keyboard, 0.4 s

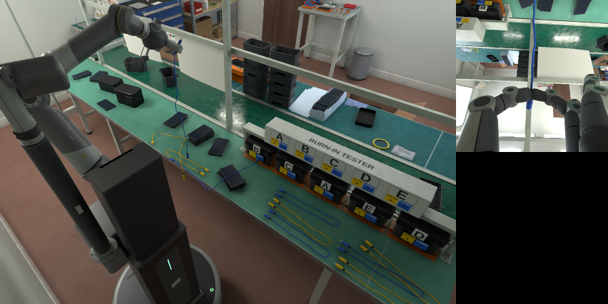R -236 486 1194, 51 63 59, -75 0 66, 0, tips 0 -13 158, 30 107 171, 0 7 160, -30 95 176. Base. Camera 1868, -2 68 74, 100 3 0

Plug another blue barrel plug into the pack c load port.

> d23 f16 w40 k3 j2
